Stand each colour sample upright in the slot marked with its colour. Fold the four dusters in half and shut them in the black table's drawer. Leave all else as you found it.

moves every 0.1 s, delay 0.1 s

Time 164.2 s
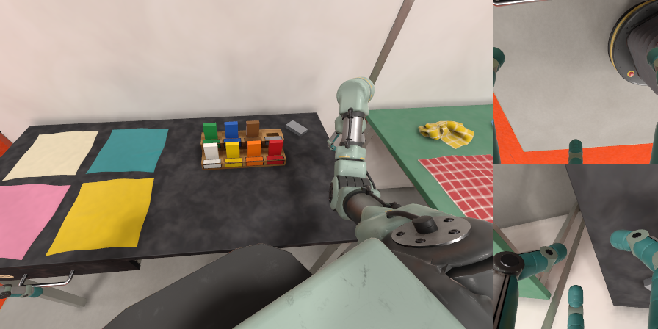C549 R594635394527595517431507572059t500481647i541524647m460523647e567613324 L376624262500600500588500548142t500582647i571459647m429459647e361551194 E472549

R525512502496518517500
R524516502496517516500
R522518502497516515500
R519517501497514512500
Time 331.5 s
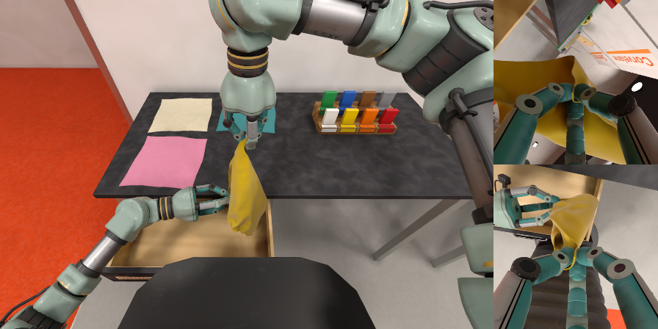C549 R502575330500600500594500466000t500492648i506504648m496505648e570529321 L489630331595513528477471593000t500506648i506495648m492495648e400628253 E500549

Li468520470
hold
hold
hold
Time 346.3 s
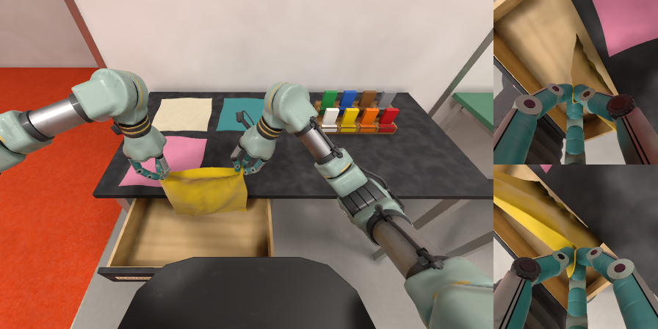C549 R498618348458591500589542517000t500492648i506504648m496505648e567602308 L442613339500600500501500600000t500505648i506494648m492494648e386564300 E500549

R502519482 L501517484
R502519479 L501518481
R502519477 L500519479
R501518476 L500518479
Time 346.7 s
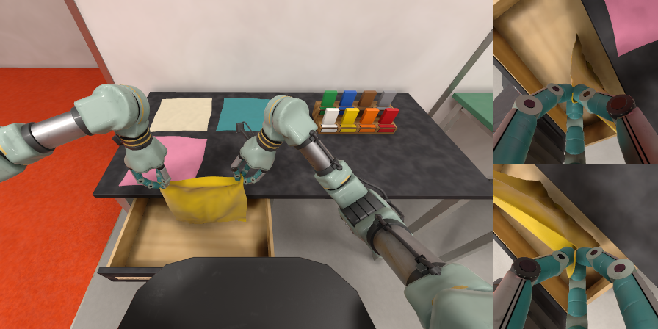C549 R498624344458591500589542517000t500492648i506504648m496505648e568608304 L442618335500600500501500600000t500505648i506494648m492494648e384567297 E500549

R501518476e501520481 L500518478
R501518476 L500517479
R501518476 L500518478
R501518476 L501518478
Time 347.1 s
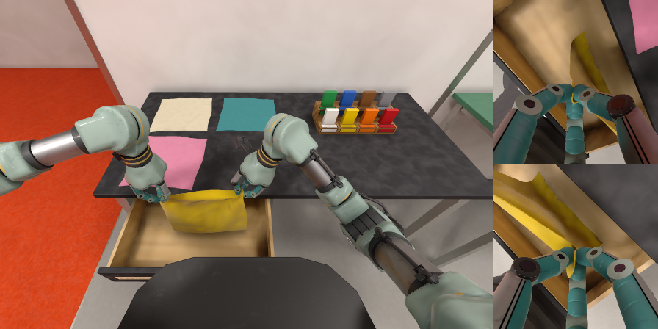C549 R498631336458591500589542517000t500492648i506504648m496505648e569614299 L442625329500600500501500600000t500505648i506494648m492494648e382571294 E500549

R501518476 L501518478
R501518476 L500517478
R501518476 L500517478
R501519476e500519477 L500517479
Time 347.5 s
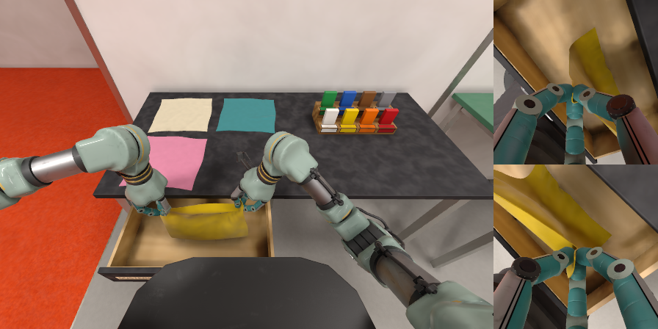C549 R498637329458591500589542517000t500492648i506504648m496505648e570620292 L442631322500600500501500600000t500505648i506494648m492494648e380575290 E500549

R501518476e499519476 L501518479
R501518476e498518475 L501518478
R502518476e499517475 L500518478e497516487
R502518476 L500518478
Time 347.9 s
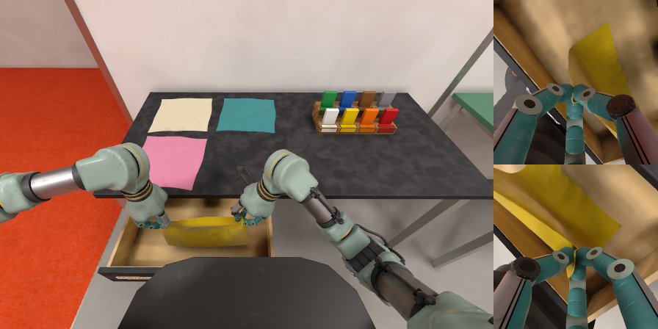C549 R498643321458591500589542517000t500492648i506504648m496505648e571626285 L442637315500600500501500600000t500505648i506494648m492494648e378579287 E500549

R502518477 L500517479
R501515479 L500515482
R501513482 L500512484
R501510485 L501510487
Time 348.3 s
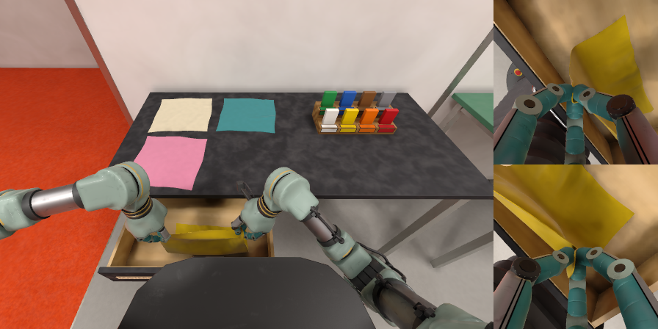C549 R498650314458591500589542517000t500492648i506504648m496505648e571631277 L442644309500600500501500600000t500505648i506494648m492494648e377584283 E500549

R501508489 L500507490
L501504493
R501502496
hold
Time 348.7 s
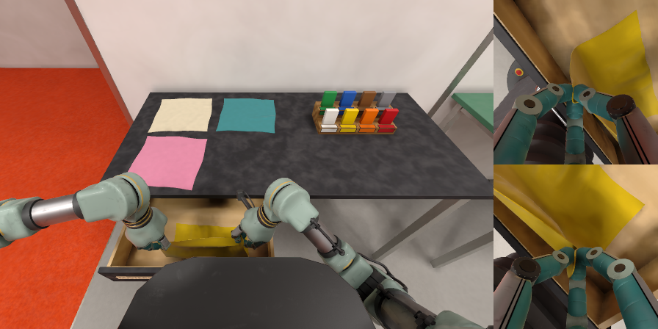C549 R498653310458591500589542517000t500492648i506504648m496505648e571634272 L442647306500600500501500600000t500505648i506494648m492494648e377586281 E500549

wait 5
L501498500
hold
hold
L500498499
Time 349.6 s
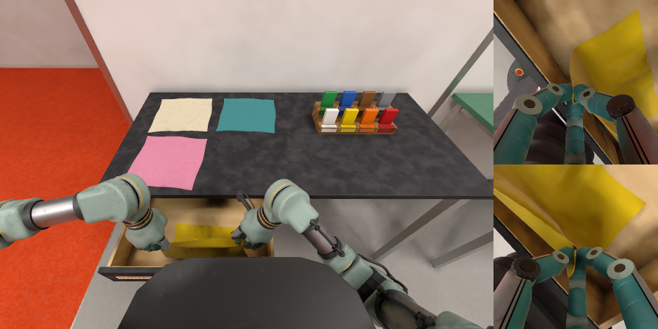C549 R498653310458591500589542517000t500492648i506504648m496505648e571634272 L442647305500600500501500600000t500505648i506494648m492494648e377586281 E500549

Re507495507
Re513491513
R500498500e522484521 L501499500
R500500501e531475531 L501501502
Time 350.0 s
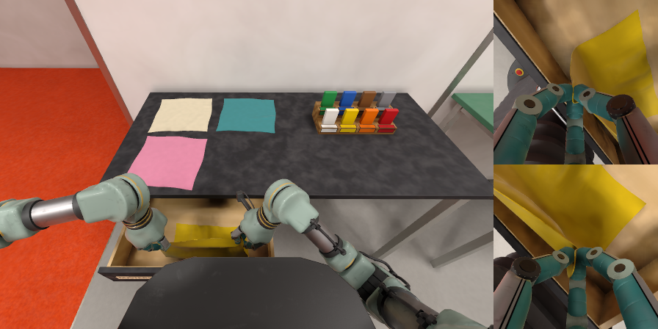C549 R498653310458591500589541517000t500492648i506504648m496505648e573633273 L442647305500600500501500600000t500505648i506494648m492494648e377586281 E500549

R498501503500499501500e539460544 L501504504
R496502504e543442558 L500506506
R500505506499500501500e543425565 L500508508
R502508508499501502500e533420563 L499510511
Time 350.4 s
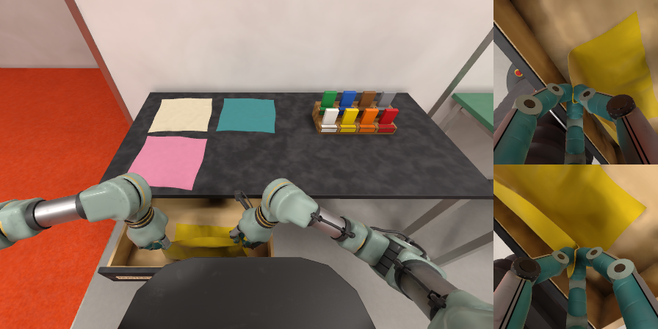C549 R497654311458591500589542518000t500492648i506504648m496505648e583622285 L442648307500600500501500600000t500505648i506494648m492494648e377587281 E500549

R504511511499502502500e521423554 L499512513
R502511511499502502500e508432545 L499514514
R501510512499502502500e497439538 L500514514
R501510512e491446532 L500514515
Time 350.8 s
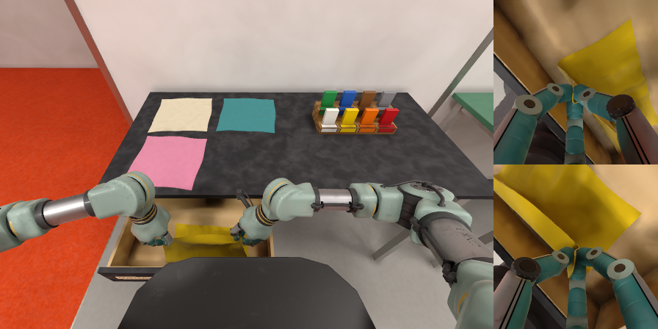C549 R497657314456590500589543516000t500492648i506504648m496505648e592597304 L441653311500600500501500600000t500505648i506494648m492494648e378589281 E500549

R501510513499501502500e486453527 L499514515
R500510512e482460523 L499514515
R500510512499501502500e480464520 L499515515
R499511511e478468518 L499515514
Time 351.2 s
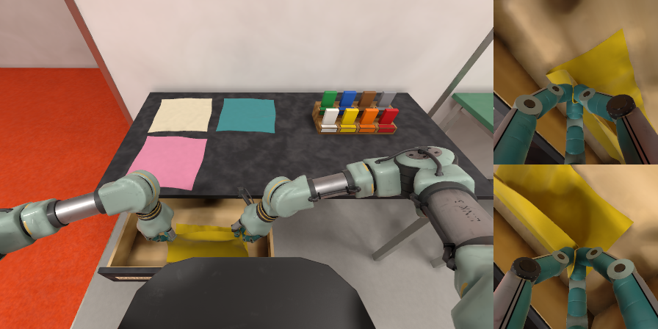C549 R497661319455589499588545514000t500492648i506504648m496505648e588581313 L441658316500600500501500600000t500505648i506494648m492494648e380592281 E500549

R500511511500501501500e477474515 L499515514
R499512510500501501500e476478513 L500516513500500499500
R500512510500501501500e476482511 L500516513
R500513510500501502500e475484510 L500516513
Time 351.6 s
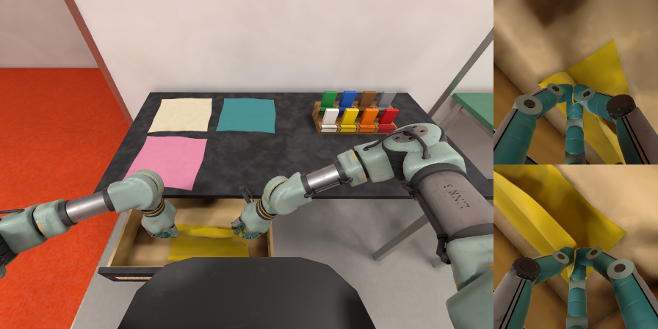C549 R496666323453588500588546513000t500492648i506504648m496505648e582572319 L440664321500600499501501600000t500505648i506494648m492494648e383595282 E500549

R500513510e474486509 L500516513501500500500
R500513509499501502500e474488507 L500516513
R500513509e472491506 L499516513
R500513509499502501500e474493505 L499516513
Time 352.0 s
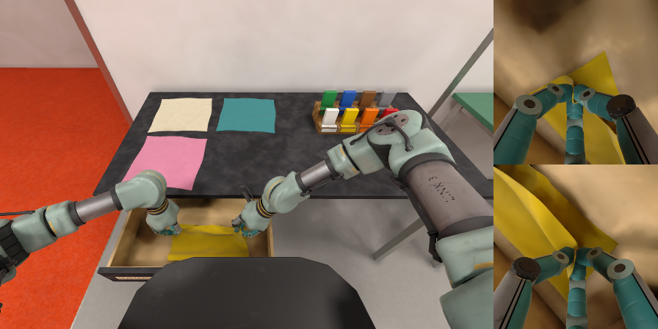C549 R496670326452588500587548512000t500492648i506504648m496505648e574568321 L440669326500600500501500600000t500505648i506494648m492494648e385598282 E500549

R499512509e473494504 L500515512
R499511508500501501500e475495503 L500514511
R500509506e477496502 L500512509
R500507504500501501500e483500501 L500510507
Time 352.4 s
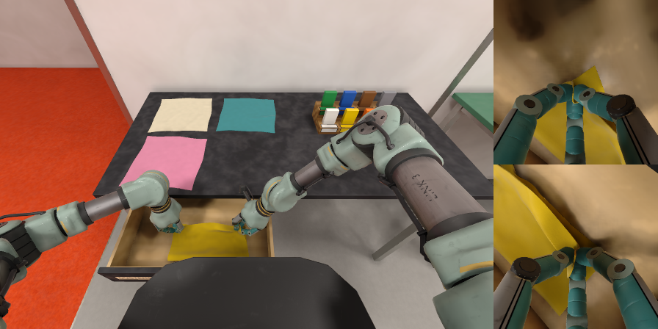C549 R496675329451587500587549511000t500492648i506504648m496505648e567566323 L440675330501600500501500600000t500505648i506494648m492494648e388601283 E500549

R500505502e488501500 L500507505
Re492501500 L501503503
hold
L501499500
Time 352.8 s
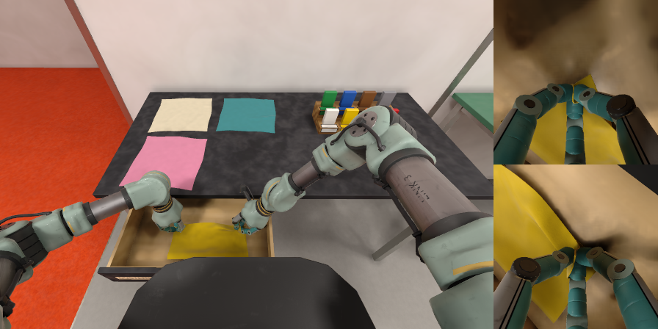C549 R496677331450587500586550510000t500492648i506504648m496505648e563566323 L440677332501600500501500600000t500505648i506494648m492494648e390602284 E500549

hold
hold
R501499498
hold
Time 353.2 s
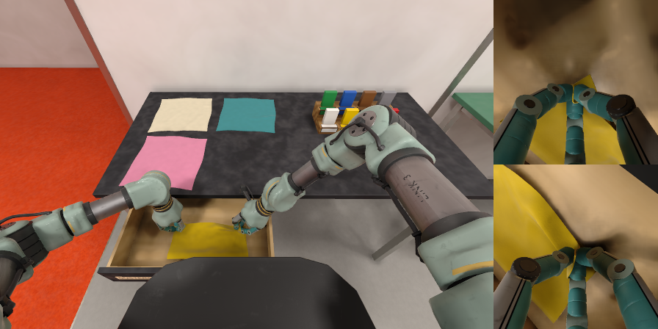C549 R496676331450587500586549510000t500492648i506504648m496505648e563566323 L440677332501600500501500600000t500505648i506494648m492494648e390602284 E500549

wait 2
Rt500527482i469482473m530480472 Lt500475483i471519473m532520473
Rt500512491i484490486m515489486 Lt500490491i485511486m517511486
Rt500493497i505502496m493502496 Lt500510498i505500496m497499496
Rt500485499i514508499m483507499 Lt500516499i514494498m488494498
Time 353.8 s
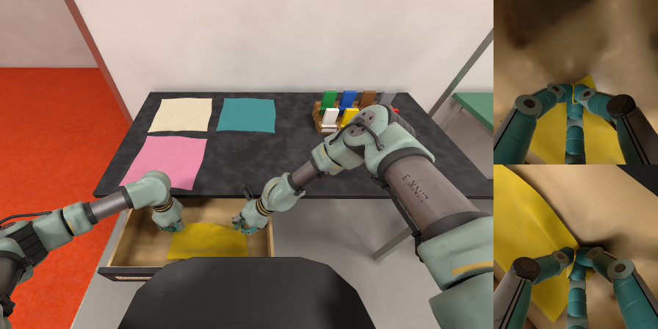C549 R496676331450587500586549510000t500491648i506504648m496505648e562566323 L440677332501600500501500600000t500505647i506494648m492494648e390602284 E500549

Rt500484500i516510500m482508500 Lt500520500i516492500m486492499
Ri513508502 Li514493502
Rt500496500i506503500m495503500 Lt500506500i506497501m494497501
Rt500501500i501500500 Lt500500501i501500501m499500501
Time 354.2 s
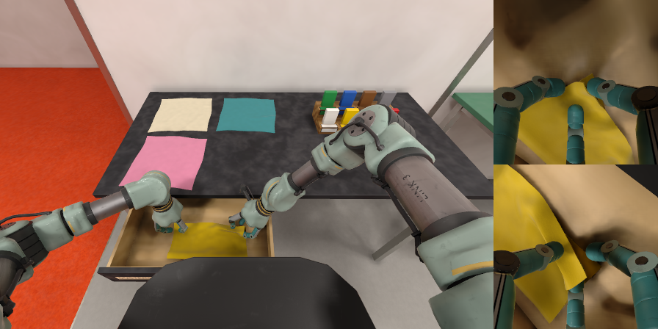C549 R496676331450587500586549510030t500476647i519511646m480511646e562566323 L440677332500600500501500600030t500524646i520488646m481489646e390602284 E500549

Rt500501500
Rt500501500
Lt500499500
R501498497 L501498499
L501497499
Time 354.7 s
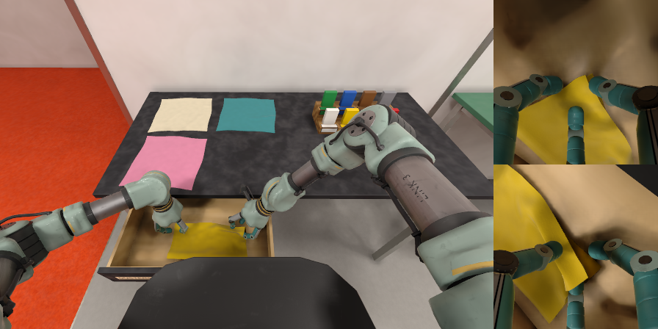C549 R496676331450587500586549510031t500476647i521512646m479512646e562566323 L440677332501600500501500600031t500524647i521488647m479488647e390602284 E500549

R500497497
hold
R500497498 L500497499
R501497498
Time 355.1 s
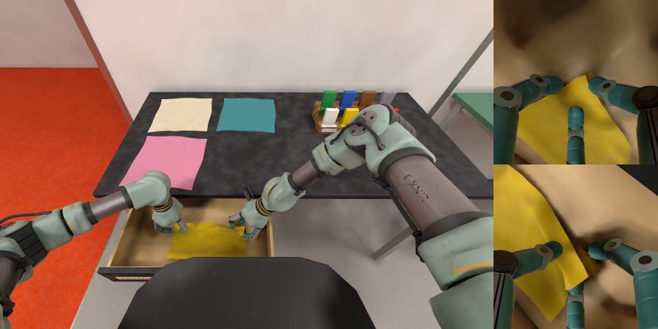C549 R495676331450587500586549510031t500476647i521512646m479512646e563566323 L440677332500600500501500600031t500524647i521488647m479488647e390602284 E500549

hold
hold
L501498499
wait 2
R506497497500501500500 L501494499
R511495497500502499500 L500490499
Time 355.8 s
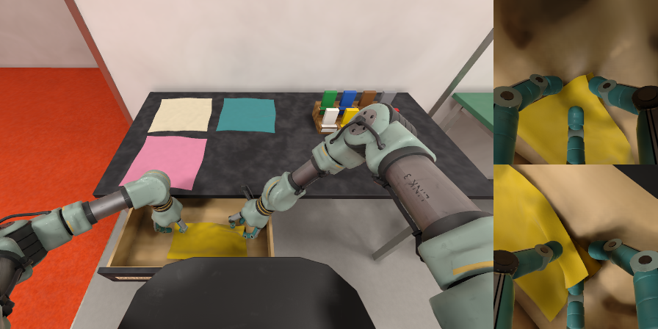C549 R496676331450587500586549510031t500476647i521512646m479512646e563565323 L440677332500600500501500600031t500524647i521488647m479488647e390602284 E500549

R518490496499503497500 L500482498
R521484496497505496500 L500477497
R520474495495509494500 L501470497
R517466495494513492500 L500465496
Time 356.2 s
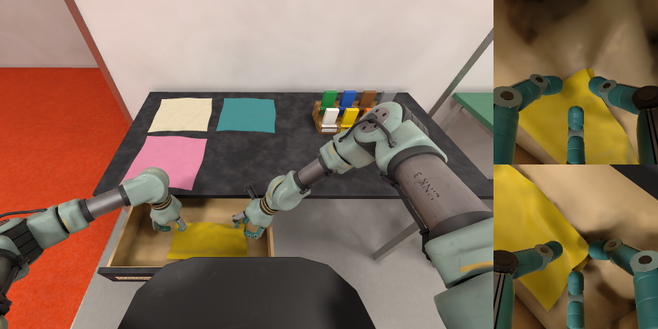C549 R500674331452588500588547507031t500476647i521512646m479512646e567563323 L439672331500600500501500600031t500524647i521488647m479488647e388600284 E500549

R513463494494516492500 L502464496501500500500
R510463495495518493500 L503465497503500500500
R509467496497520494500e522486497 L505468498504500500500
R508468497499521496500e526494495 L506470499505500501500
